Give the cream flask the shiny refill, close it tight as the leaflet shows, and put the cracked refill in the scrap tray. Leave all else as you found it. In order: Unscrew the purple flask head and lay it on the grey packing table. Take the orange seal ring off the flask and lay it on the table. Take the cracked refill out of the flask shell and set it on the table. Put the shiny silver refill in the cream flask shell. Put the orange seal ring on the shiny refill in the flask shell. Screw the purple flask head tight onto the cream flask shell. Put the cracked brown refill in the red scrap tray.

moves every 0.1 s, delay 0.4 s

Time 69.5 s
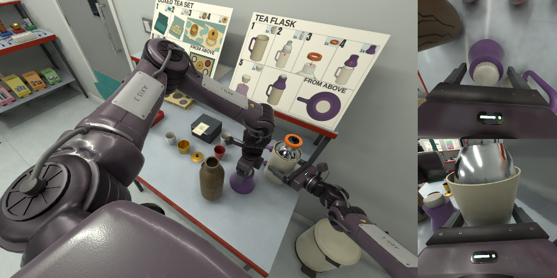C548 R569653359444520580582499557100e592591242 L535659346500600500557500582094e473547345 E541548

L500499499500500500490
L500496499500500500490
L500490499
L500483499
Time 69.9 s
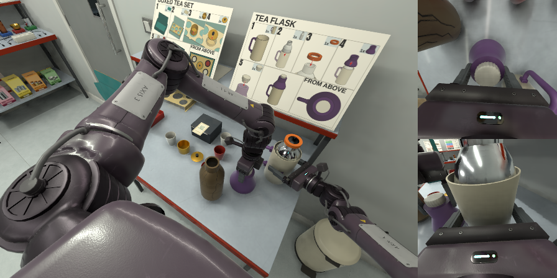C548 R569653359444520580582499557100e592591242 L535659346500600500557500582069e473547345 E541548

L499476499
L500475499
L500480499e500488498
L499488499500500500500
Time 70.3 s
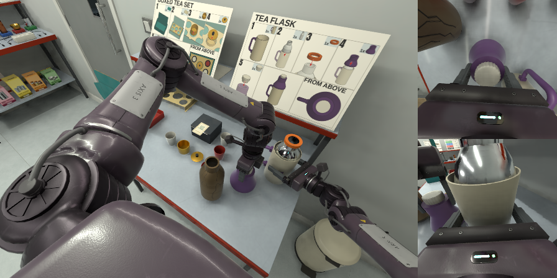C548 R569653359444520580582499557100e592591242 L535656346500600500558500582069e473546345 E541548

L499494499
hold
hold
L500500499
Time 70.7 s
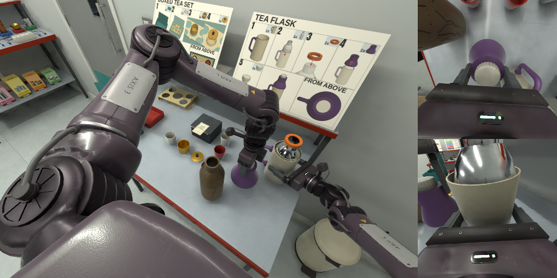C548 R570652359444520580582499557100e592590242 L535646346500600500558500582069e470541345 E541548

hold
hold
L500500499
hold
hold
